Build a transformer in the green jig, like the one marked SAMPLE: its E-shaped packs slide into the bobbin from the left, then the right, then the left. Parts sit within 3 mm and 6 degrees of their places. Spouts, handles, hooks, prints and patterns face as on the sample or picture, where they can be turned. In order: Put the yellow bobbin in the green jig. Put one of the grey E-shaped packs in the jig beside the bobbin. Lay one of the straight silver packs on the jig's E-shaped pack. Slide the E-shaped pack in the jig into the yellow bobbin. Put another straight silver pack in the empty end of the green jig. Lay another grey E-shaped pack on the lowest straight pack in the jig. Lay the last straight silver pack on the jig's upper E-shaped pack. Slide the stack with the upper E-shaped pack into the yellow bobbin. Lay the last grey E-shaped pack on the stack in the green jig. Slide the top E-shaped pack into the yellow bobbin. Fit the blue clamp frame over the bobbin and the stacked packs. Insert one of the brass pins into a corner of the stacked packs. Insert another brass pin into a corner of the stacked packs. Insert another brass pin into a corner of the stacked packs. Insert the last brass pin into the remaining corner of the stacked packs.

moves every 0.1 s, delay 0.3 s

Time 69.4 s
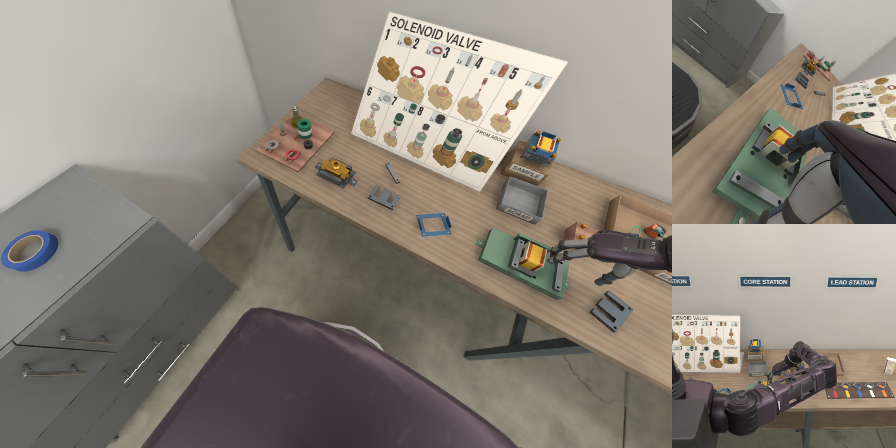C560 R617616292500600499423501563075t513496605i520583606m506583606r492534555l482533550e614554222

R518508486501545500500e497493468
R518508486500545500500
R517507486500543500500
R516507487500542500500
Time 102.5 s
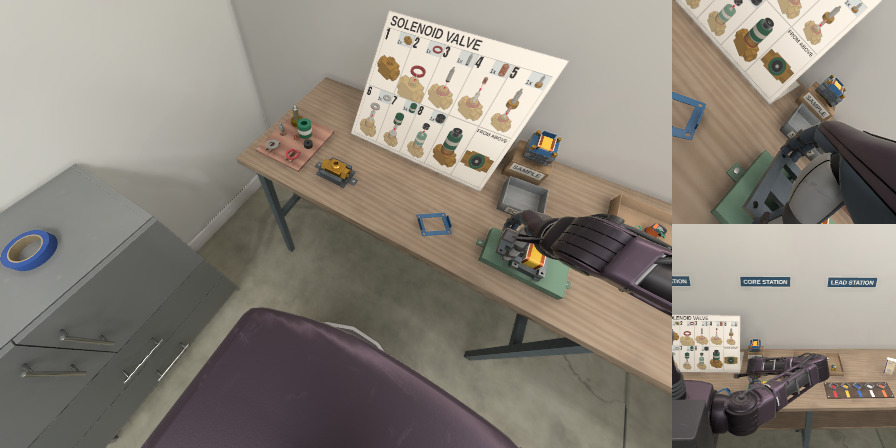C560 R590620308500600500543500590066t512501604i519580606m505579605r491535547l482535543e613553231

R499501501499501498500
R499503502499501497500
R501505502499501497500
R503504500499501497500
R505502498
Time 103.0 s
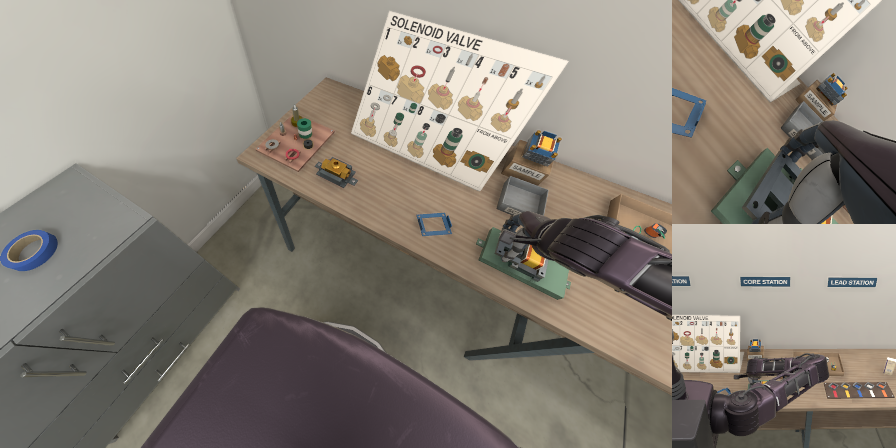C560 R591621309501600500543500590066t512501604i519580606m505579605r491535547l482535543e613554232

R505499497
R505499497500501499500
R503499497
R501499498499500499500
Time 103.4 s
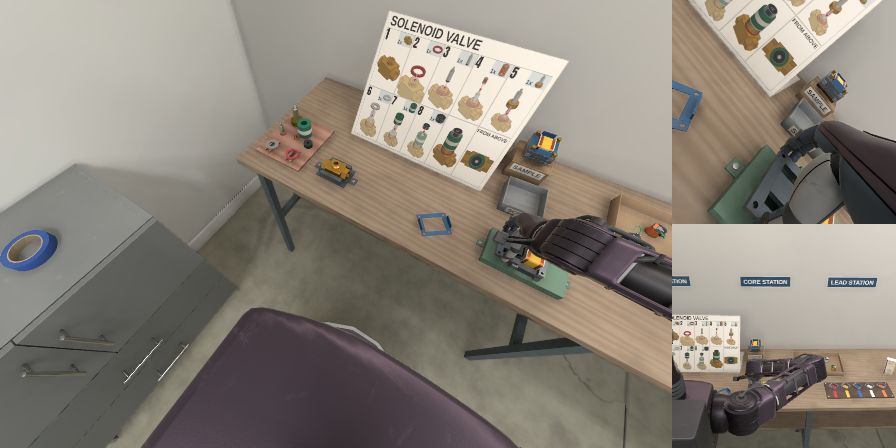C560 R592623309505600498544499590066t512501604i519580606m505579605r491535547l482535543e612555233

hold
hold
R499500500t501525499i500487501m500487499r500501500
Rt500508501i500496501m500496500
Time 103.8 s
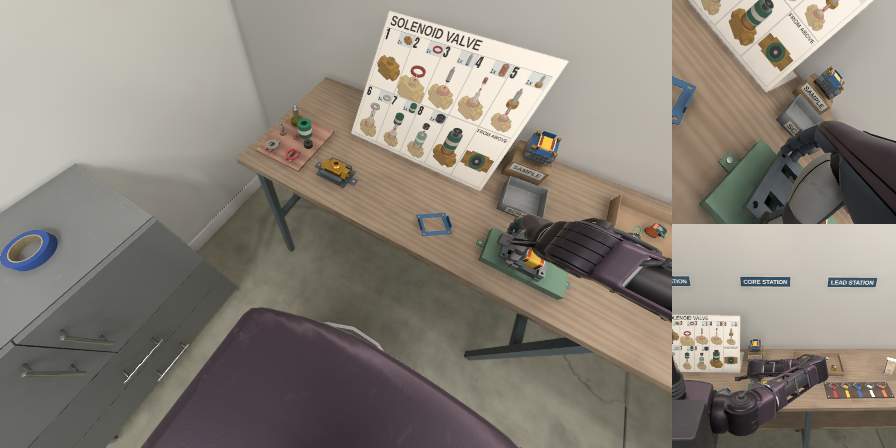C560 R594623308506600498545499589066t512501604i519580606m505579605r491535547l482535543e613555232

R499499500t500499500i500501500m500501500r500499500
Rt500497500i500503500m500503500r500499500
Rt500496500m500505500
Rt500494500i500506499m500506500r500500503l500499503
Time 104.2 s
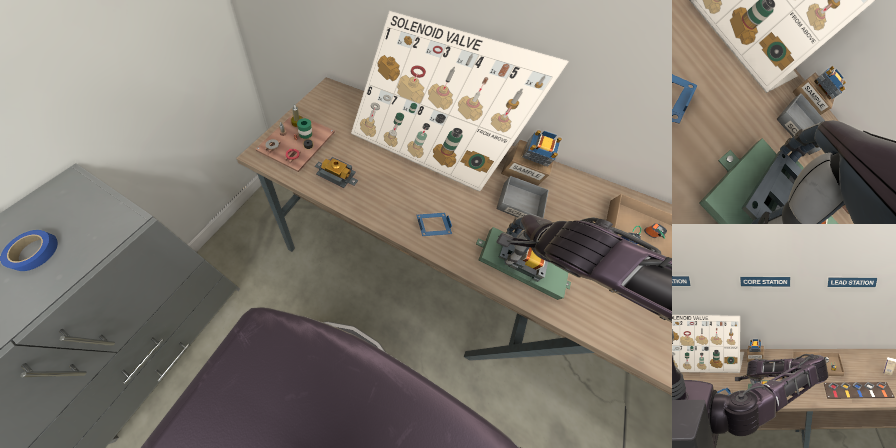C560 R594623308506600497544500590067t512500604i519581606m505579605r491536547l482535543e613555232

Rt500496500i500503500m500503500r500499503
Rt500499500i501500500r500499506l500498505
Ri500498500l500499502
hold
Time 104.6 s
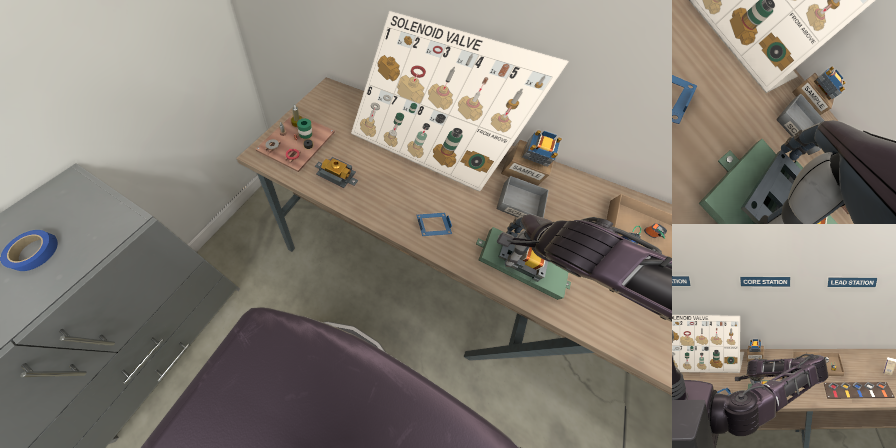C560 R594623308506600497544500590077t512495604i520585605m505584605r491535548l482535543e613555232

R499499500i500502499r500500502l501500501
R499496500r500500502
R499493500i501504498
R499491500i501504498l500500501
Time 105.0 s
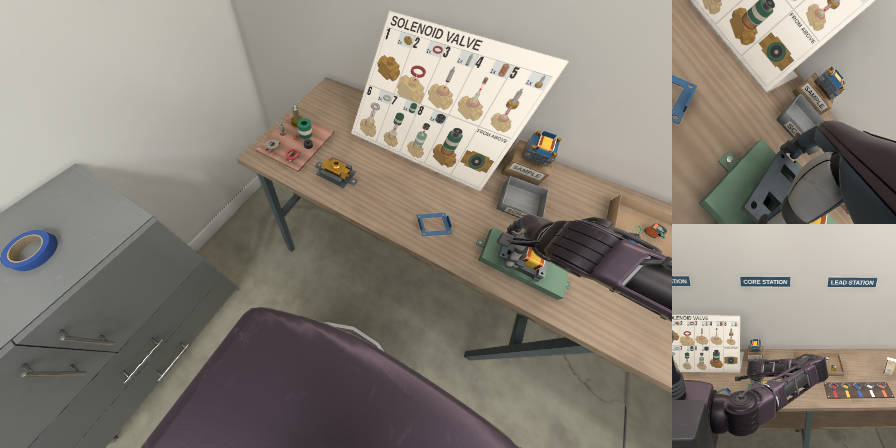C560 R594623308506600497544500590078t512493604i520583606m505585605r492534553l481533547e613555232

R499491500i500503499l500500501
R499494500l500500502
hold
hold
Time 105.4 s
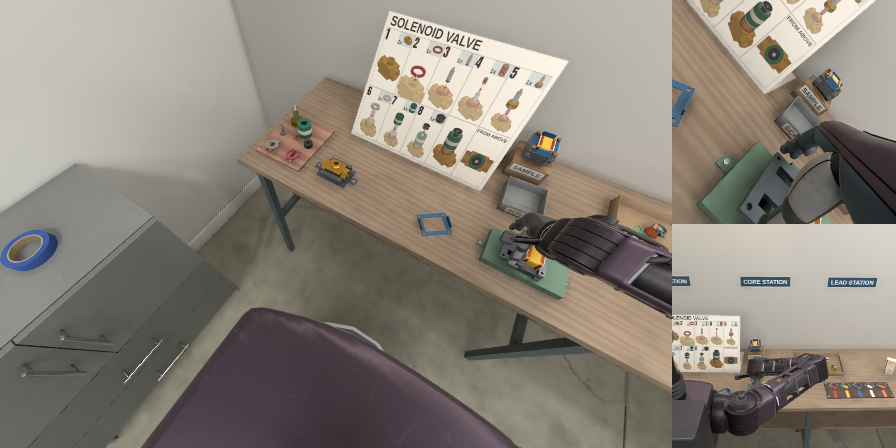C560 R594621308506600498544500590077t512494604i520582606m505585605r492534555l482533548e613554232

R496497501t500506500i500500499m500494500
R494495503499499499500t500512500i500494499m500488500
R489496506498498497500t500512500m500488500
R485500508498497496500t500510499m500488500e496496518
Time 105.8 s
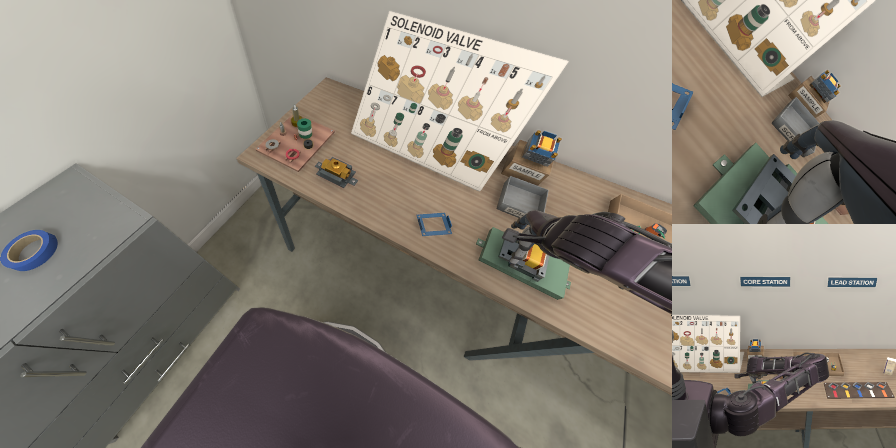C560 R594619308506600497544500590077t512494604i519582606m505585605r492534555l482533550e613553231

R483507509498497496500t500511500i501494499m500488500
R486512507498498496500t500505500i501490500m500495500
R491514504498499498500t500505500i500489500m500495500
R497510501t500503500i500495500m500497500
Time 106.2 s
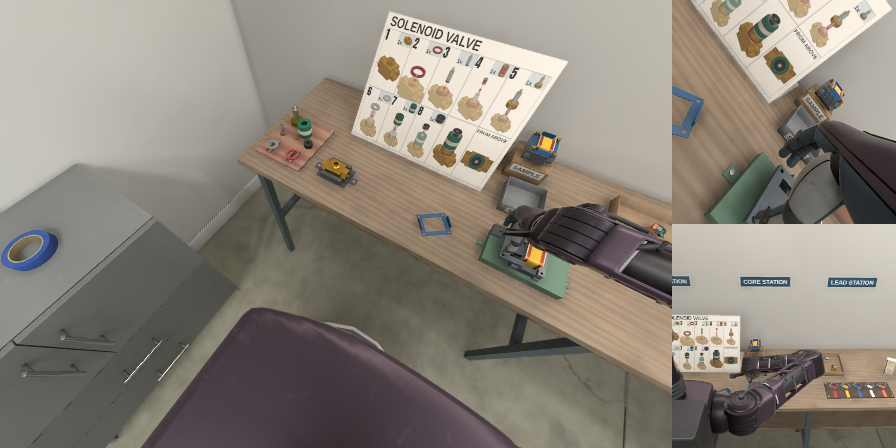C560 R590618310509599496542500591055t512506605i519576606m505572605r492534555l482533550e612553236

R499505500t500503500i500496500
Rt501506499i500496499m500497499
Rt500501500i500498500m500499500
Rm500501500
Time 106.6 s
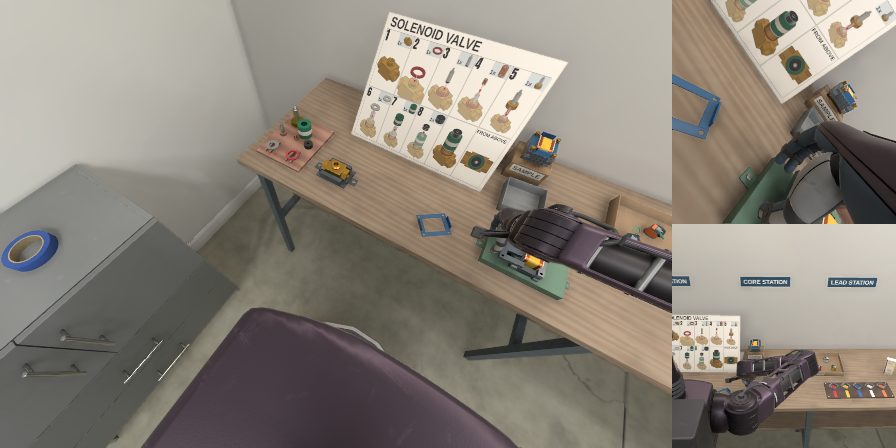C560 R587624312512599493540501591038t512514604i520565606m505564605r492534555l482533550e610555242

hold
R501500499m500501500
R504500497500499499500
R508500494
R510499493501498500500
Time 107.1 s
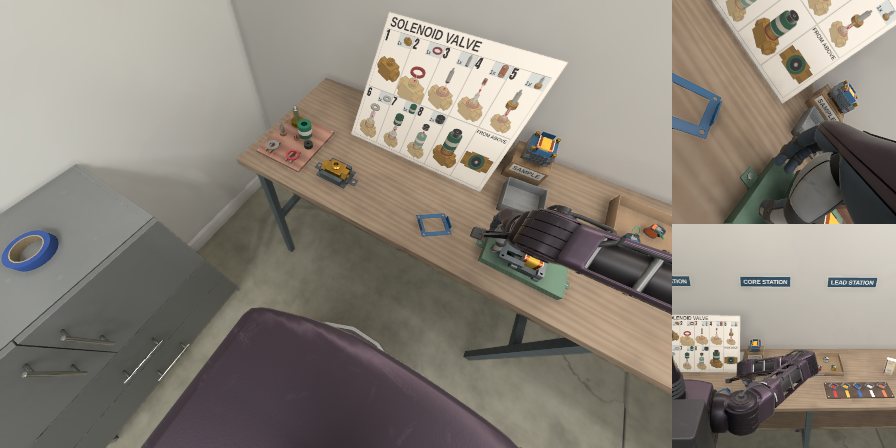C560 R587624312512599493540501591035t512516604i520563606m505563605r492534555l482533550e610556242

R512499492501498500500
R512500492
R510500493
R507500495t499500500
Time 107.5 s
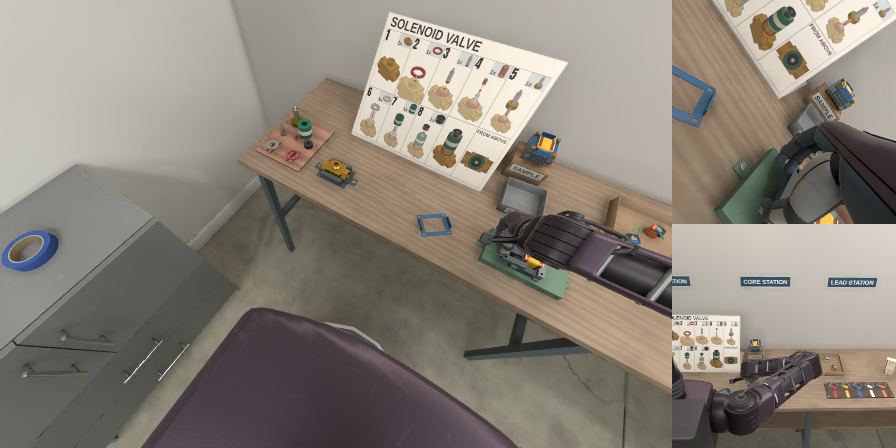C560 R591624309513599494539500592035t513515604i520563606m505563605r492534555l482533550e611555238

R504500497m500499501
hold
R498500501
R494500503
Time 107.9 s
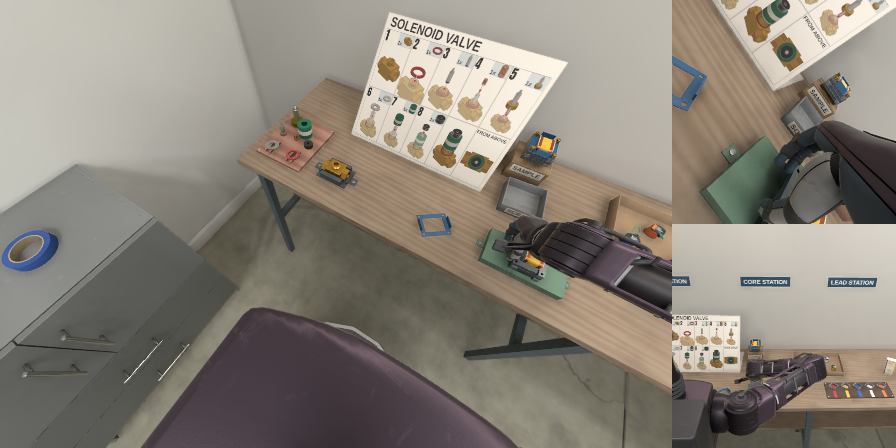C560 R595624307513599495538500592035t513516604i520563606m505563605r492534555l482533550e612555233

R492500504
hold
R498499501
hold
